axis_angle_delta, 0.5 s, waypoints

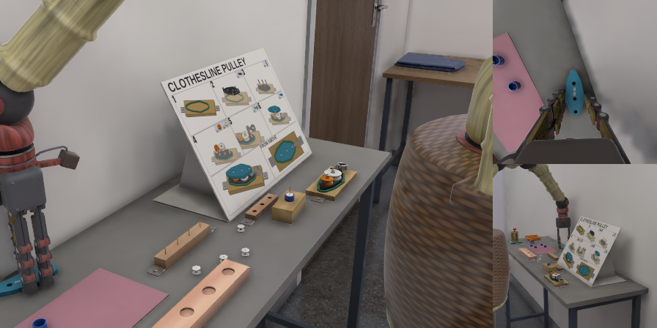R 463 604 803, 3 1 -100, 100 7 3, 42. Camera -269 751 1264, 73 -57 -39, -61 -79 0

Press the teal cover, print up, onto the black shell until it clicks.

position: -0.3 -0.6 3.6; gripper: 3.4
